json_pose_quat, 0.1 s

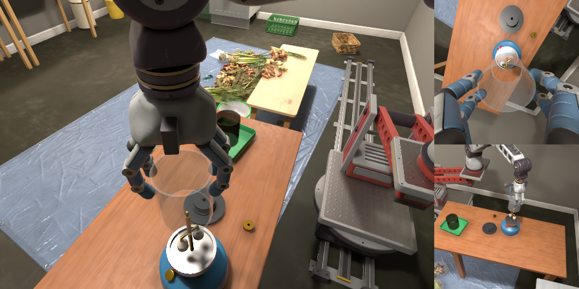R 768 -537 1056, 0 -1 -100, -45 89 0, 74, tips 19 -45 147, 18 44 146, -18 44 146, -18 -44 146. Camera 956 -406 1337, -67 -28 -69, -40 92 1
{"arm": {"position": [0.768, -0.537, 1.056], "rotation": [0.003, 0.229, -0.973, 0.003], "gripper": 0.074, "thumb": [0.019, -0.045, 0.147], "index": [0.018, 0.044, 0.146], "middle": [-0.018, 0.044, 0.146], "ring": [-0.018, -0.044, 0.146]}}

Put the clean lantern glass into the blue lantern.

{"arm": {"position": [0.769, -0.537, 1.018], "gripper": 0.059, "thumb": [0.018, -0.033, 0.146], "index": [0.018, 0.023, 0.144], "middle": [-0.018, 0.024, 0.144], "ring": [-0.018, -0.022, 0.144]}}
